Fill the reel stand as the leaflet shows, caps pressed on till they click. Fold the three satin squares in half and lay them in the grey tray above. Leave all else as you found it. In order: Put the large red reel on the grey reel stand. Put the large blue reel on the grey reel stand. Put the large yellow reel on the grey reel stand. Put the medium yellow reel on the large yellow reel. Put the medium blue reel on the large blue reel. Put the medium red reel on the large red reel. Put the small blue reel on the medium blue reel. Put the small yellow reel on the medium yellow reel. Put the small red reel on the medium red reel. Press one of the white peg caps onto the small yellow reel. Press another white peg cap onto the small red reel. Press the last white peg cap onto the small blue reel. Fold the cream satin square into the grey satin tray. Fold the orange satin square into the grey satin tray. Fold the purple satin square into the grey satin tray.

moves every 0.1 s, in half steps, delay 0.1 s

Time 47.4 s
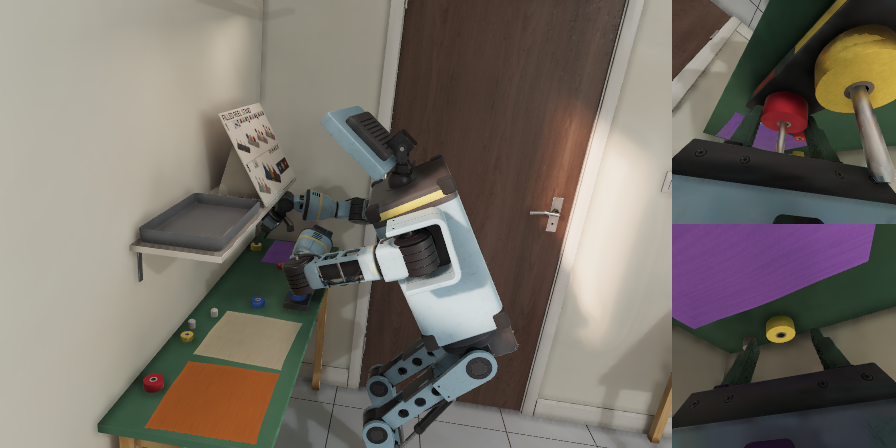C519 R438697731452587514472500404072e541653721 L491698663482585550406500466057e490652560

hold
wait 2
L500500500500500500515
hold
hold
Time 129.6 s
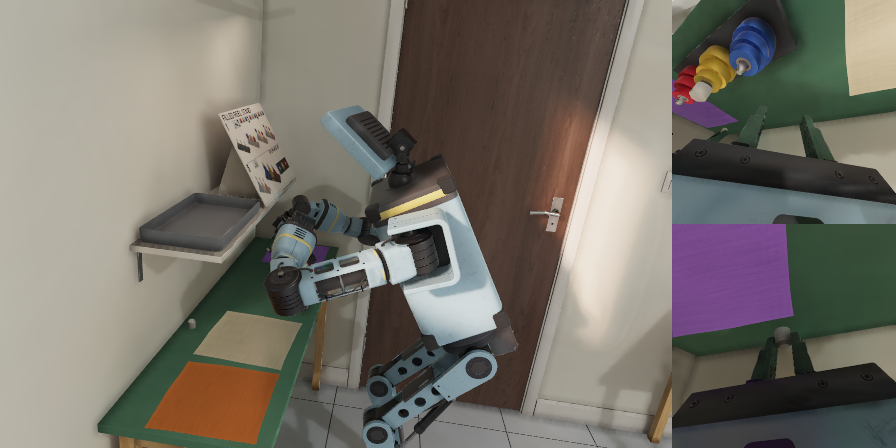C519 R452691701446584501499501400021e553671714 L465676612466586537427500431048e483646517

R543464433498470500500 L446532435502476502500
R543464435498472500500 L446534437502478502500
R543462435500472500500 L446536437500478502500e516508455
R543462433500470498500 L446536437500476502500e516506457
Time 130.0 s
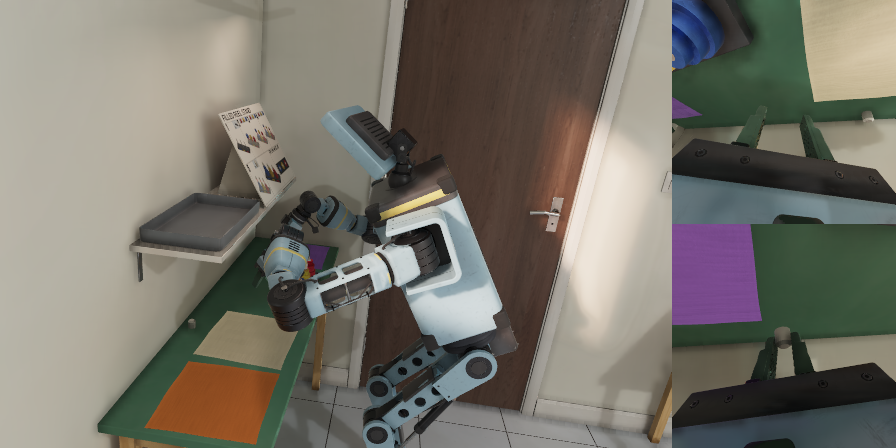C519 R460684688446584491518500402021e556670716 L454682600460586532438501421048e486649508

R545462433500470498500 L448538437500476502500e516508461
R547464436500470500500 L448536437500478502500
R554466443498470500500 L446536437500478502500
R559466451498472500500 L442532440500478502500
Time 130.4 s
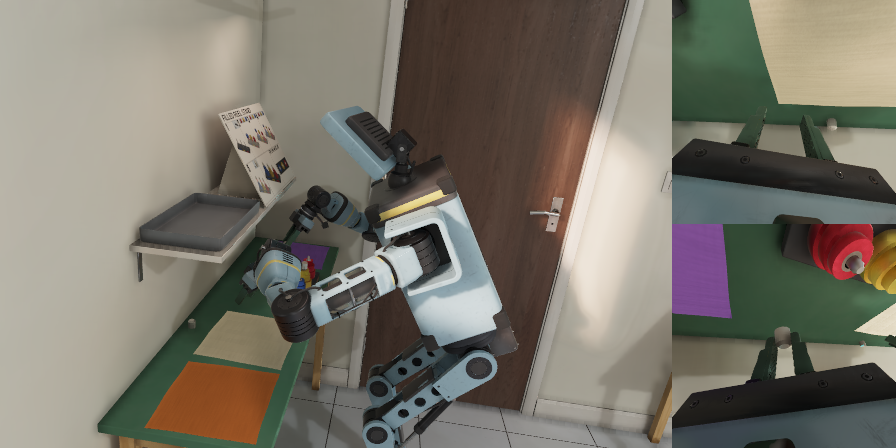C519 R470676674450584479539501408021e556669717 L443690587454585525453500412048e489650500

R566468456500472498500 L436522449500478500500
R569472461500472498500 L429514456500480500500
R564480466500476500500 L424508465500484500500
R552490472500480500500 L427506468500486500500e490488512
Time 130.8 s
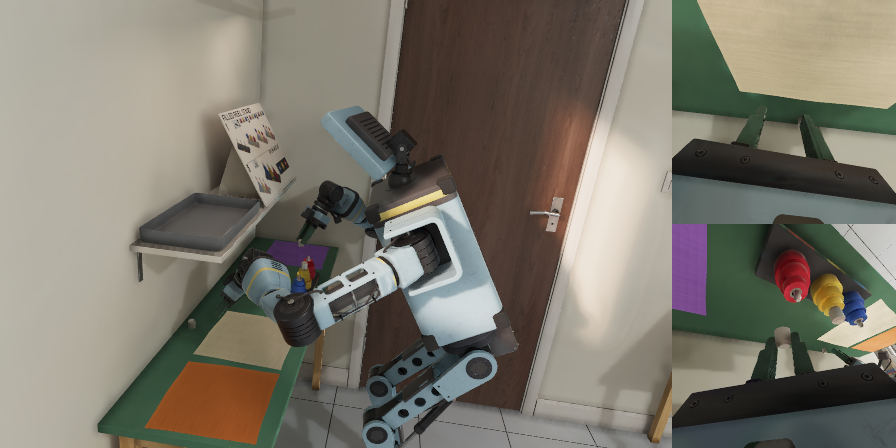C519 R485669665455584469557500418021e560666720 L428695576450585518467501406048e491651497

R532510481500486498500 L437502473500486502500
R513528492 L450502477500488502500
R504532497498498500500 L461502484500492500500
R502526500 L472502488500494500500
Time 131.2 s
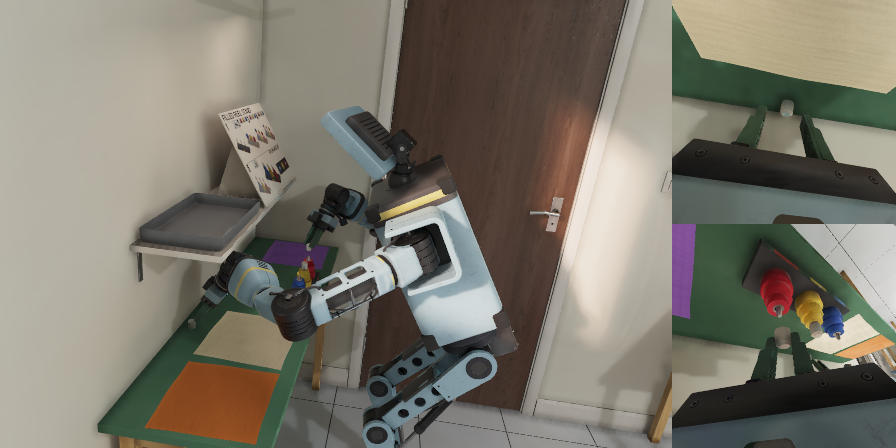C519 R491673661459584465564500423021e565666721 L415696570449585513477501403048e489649501

hold
R500504500 L496500499
hold
hold
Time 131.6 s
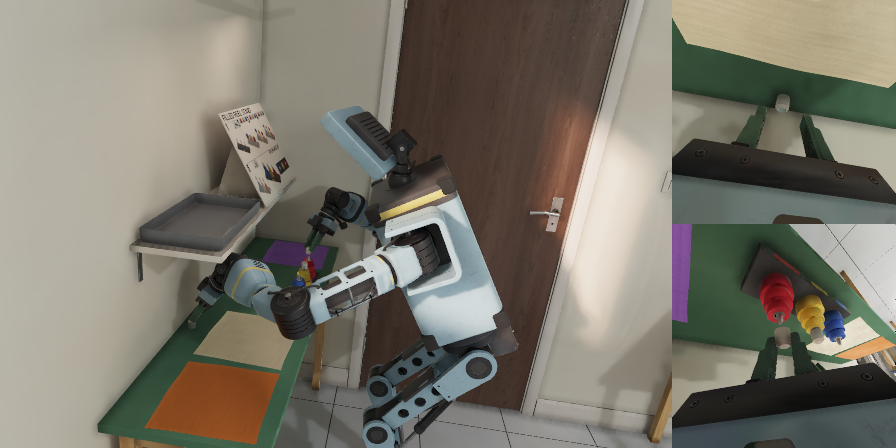C519 R491675661458584465564500423021e567667721 L413696569448585512478501402048e488649501

hold
R498500502
R498502502
R498506502
R500510500
R500512500
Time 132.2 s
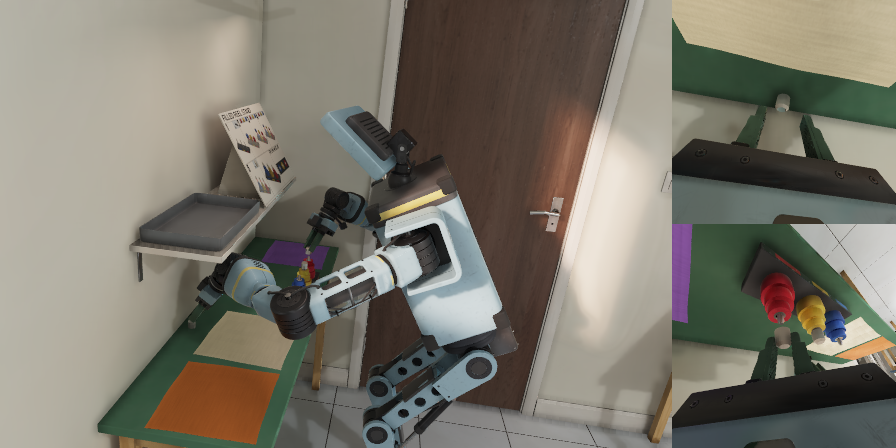C519 R490676662458584465564500423021e568667721 L413696569448585512478501403048e488649501

R500512500
R500512500
R500512500
R500512500
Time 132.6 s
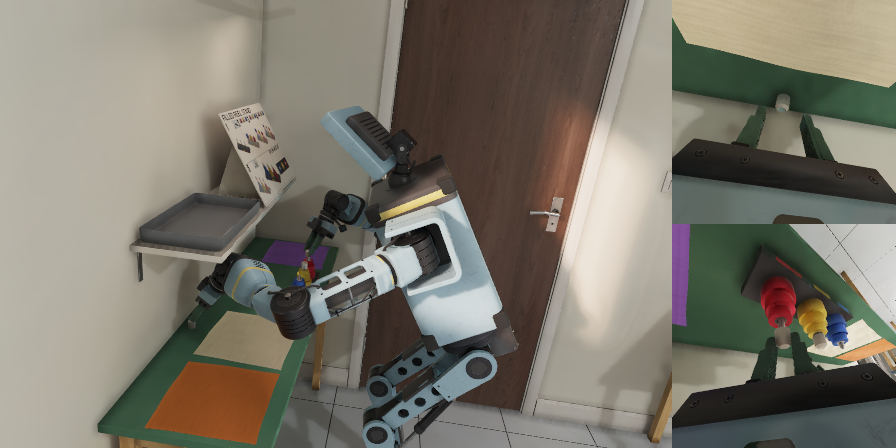C519 R491678662458584465564500423021e569668721 L413696569448585512478501403048e488649501

R500512500
R498514500
R498512500
R498512500
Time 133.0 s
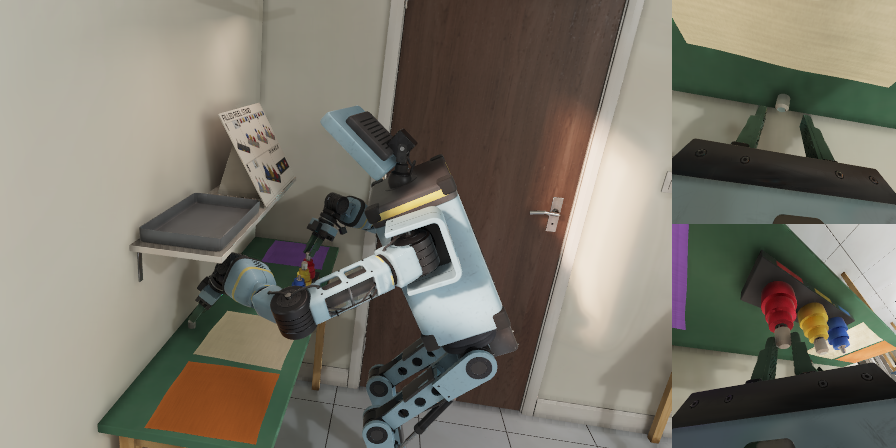C519 R491681662459584465564500423021e570668721 L413696569448585512478501403048e488649501

R498500500
hold
hold
hold
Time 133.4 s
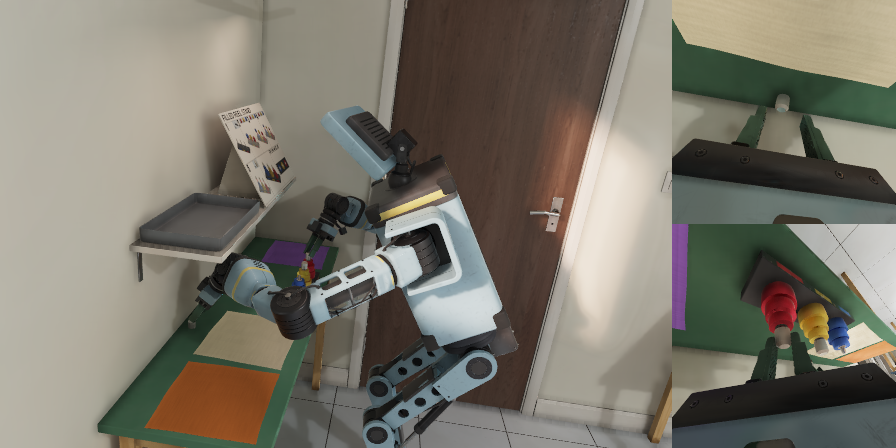C519 R491681662459584465564499423021e570668721 L413696569448585512478501402048e488649501

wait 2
R498504498
R498508498
R498514498
R498518498
R498520498
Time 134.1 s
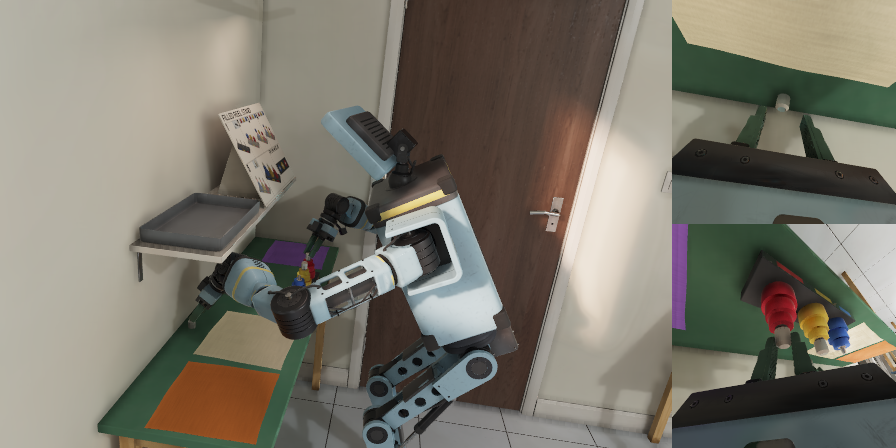C519 R491681662458584465564500423021e571668721 L413696569448585512478501403048e488649501

R496520499
R496522499
R496524499
hold
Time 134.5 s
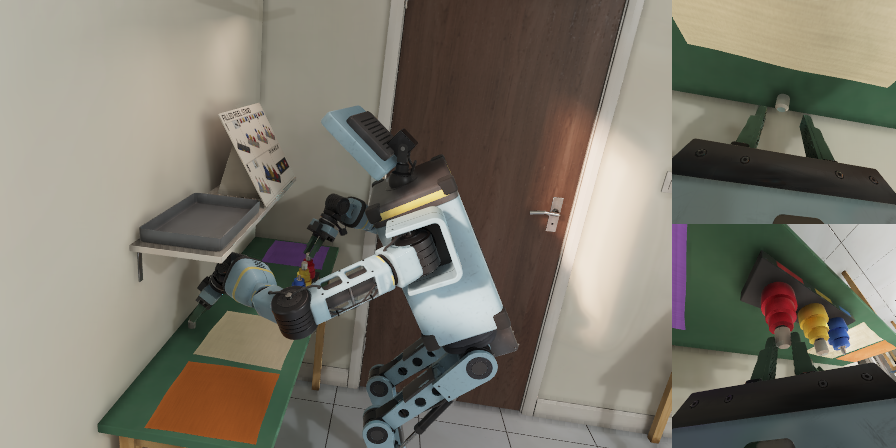C519 R491681662457583464564500423021e571668721 L413696569448585512478501403048e488649501

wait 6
R496526499
hold
hold
R496522499
R496518499
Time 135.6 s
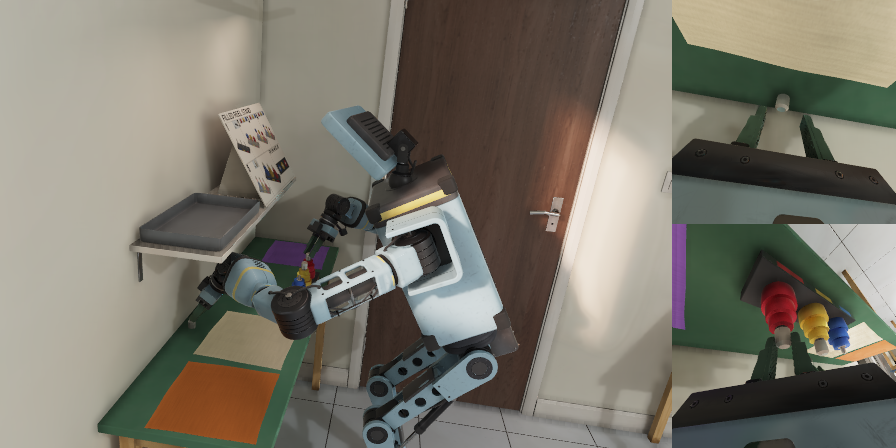C519 R491681662457583464564500423021e572668721 L413696569448585513478501403048e488649501

R496512499
R496506499
R496500499
R496494499
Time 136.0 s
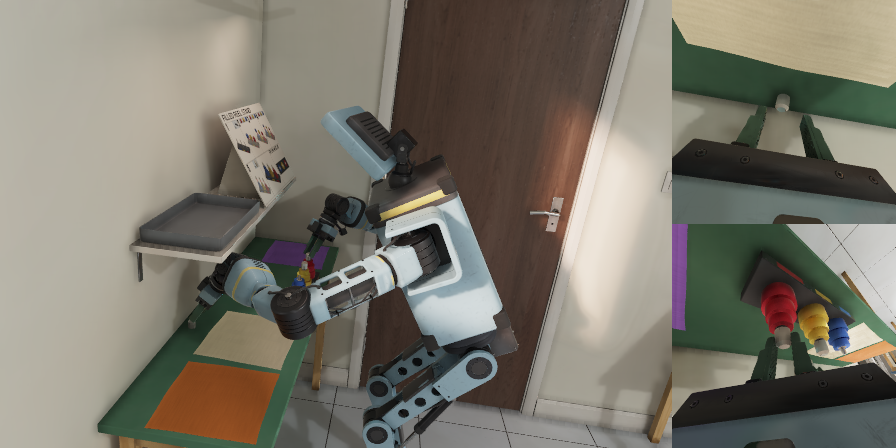C519 R491681662458584465564500423021e571668721 L413696569448585512478501402048e488649501

R496490499
R496488499
R498492498
R500496498
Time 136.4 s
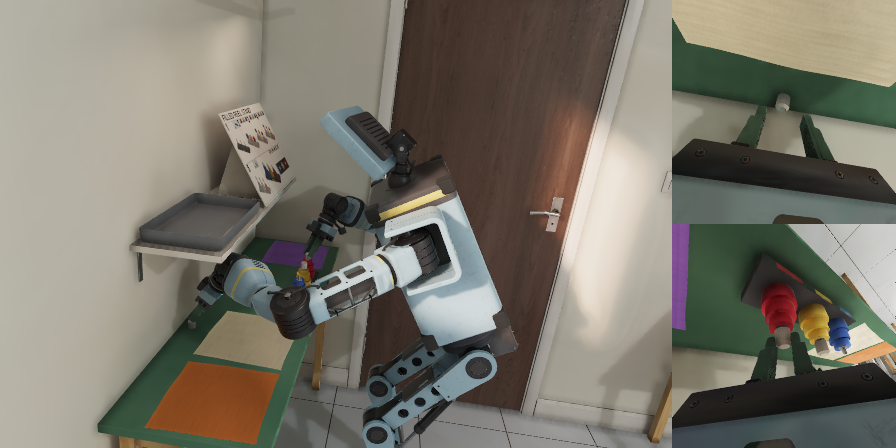C519 R490681662459584465564500423021e569668721 L413696569448585512478501402048e488649501

hold
R502496498
R502498498
hold
hold
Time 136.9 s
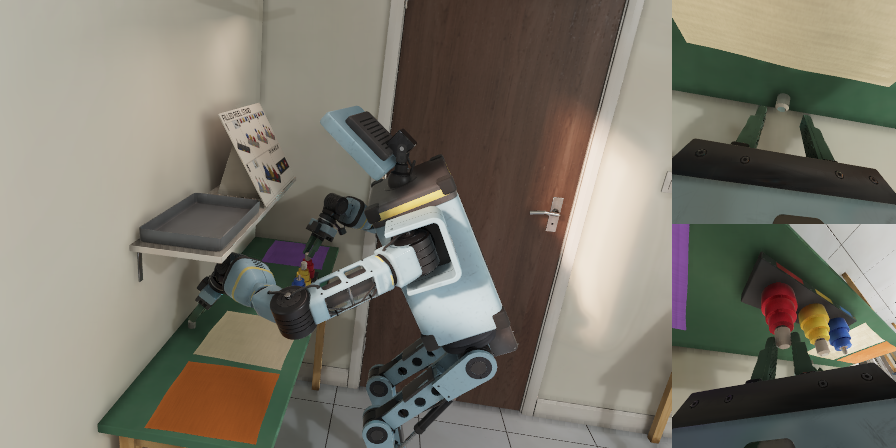C519 R490681662458584465564500423021e570668721 L413696569448585512478501402048e488649501

R500500500500500500500
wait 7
R500500500500500500526 L496506501500500500497
R500498500 L492514503500500500494
R500482498 L488520504
R499466494 L486522504
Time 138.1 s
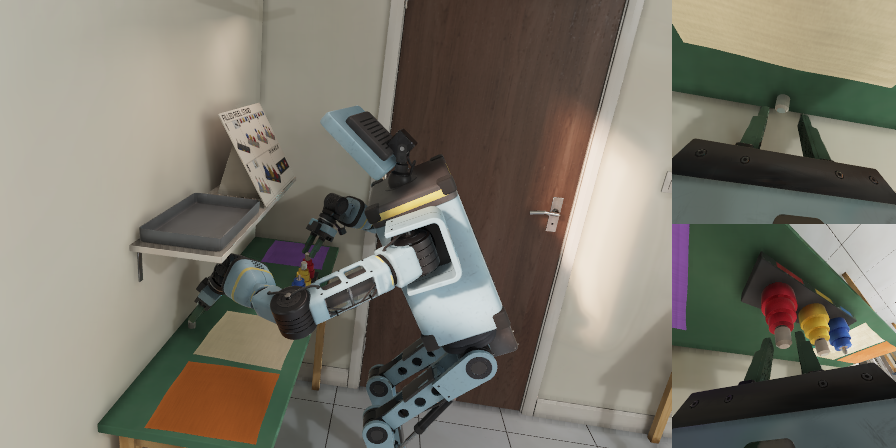C519 R490681662458584465564500423039e570668721 L412697570448585512478501403042e488650502

R497456494 L486524504
R497454494 L488524504498502500496
R495456495 L488520502
R495462497 L490516503
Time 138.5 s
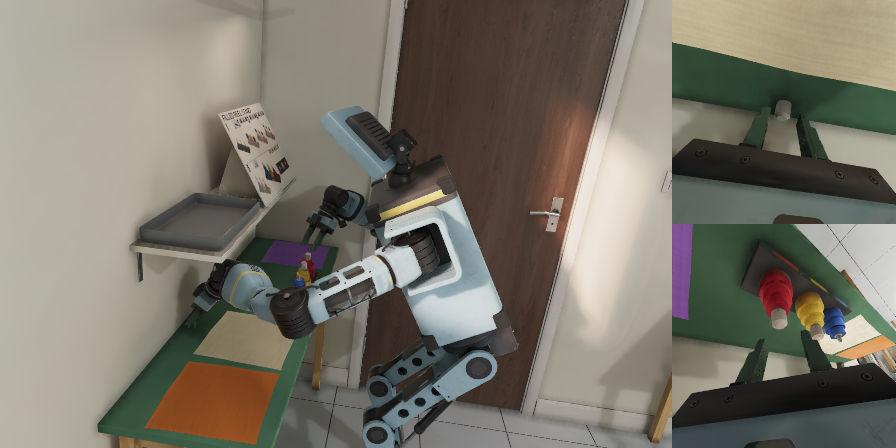C519 R490671661458584465564500423047e562665721 L409703570448585512477500403038e488652506

R498478498
hold
hold
R500500500 L500500498500500500462
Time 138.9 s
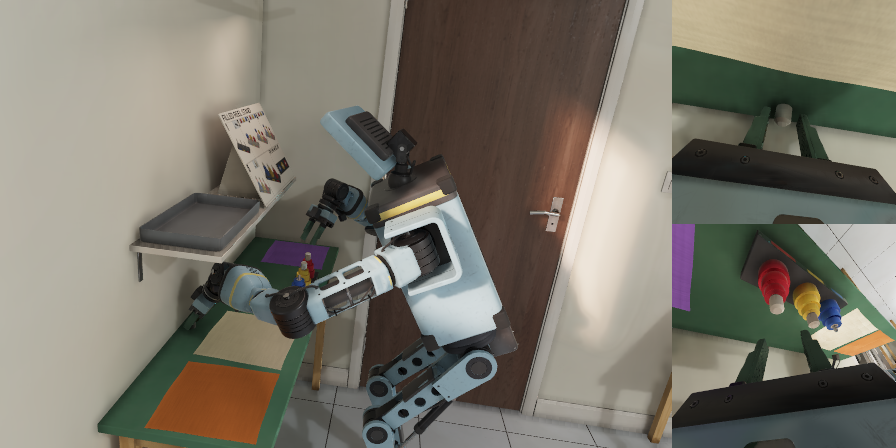C519 R489667660458584465564500423047e560664722 L408704571448585512477500403038e488652507

hold
hold
hold
hold
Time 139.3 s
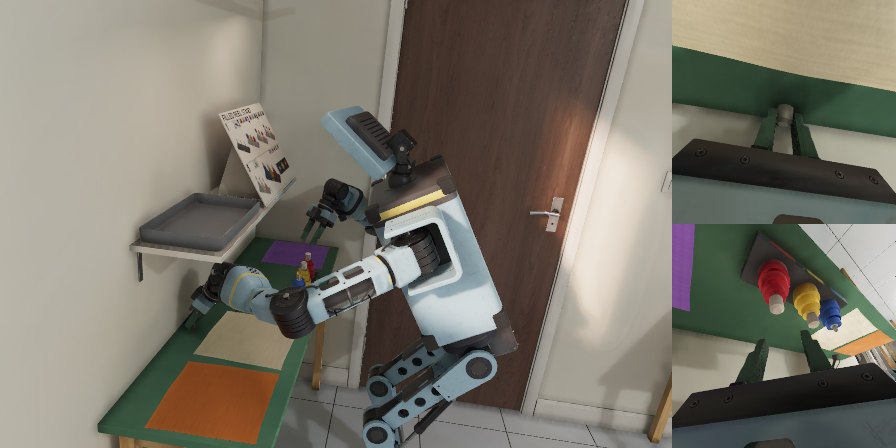C519 R489667660458584465564500423047e560664722 L408704571448585512477500403021e488652507

hold
L508492501
L518484501
L528474500
L537468503
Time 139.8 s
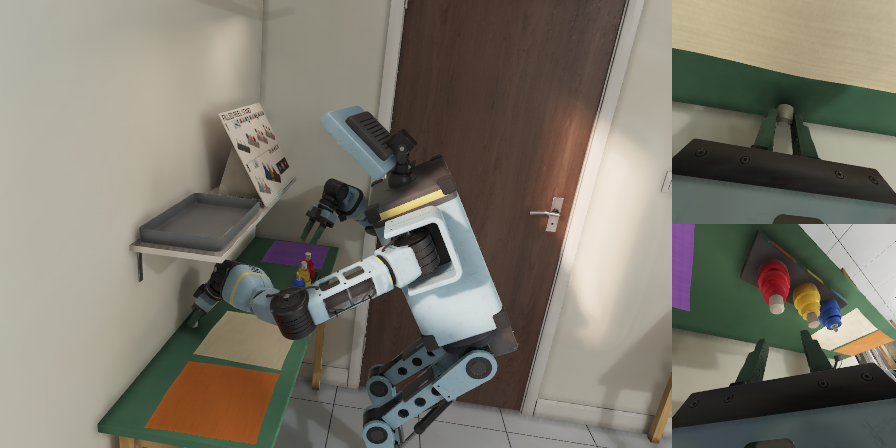C519 R489667660458584465564500423047e560664722 L411701571448585512477500403021e488652504

L548466509500504500500
L558470522500508500500e505490477
L566478535500514498500
L570484546500520498500
